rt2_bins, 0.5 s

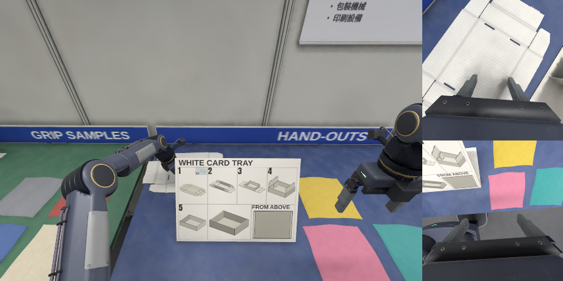R 330 -360 1113, 0 0 -100, 0 -100 0, 110. L 700 133 837, 21 -37 -91, -87 -50 0, 69. Base. Camera 60 0 1510, 80 0 -61, 0 -100 0

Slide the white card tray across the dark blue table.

0 128 128 128 128 128 128 0 128 128 120 128 128 128 95 128 128 128
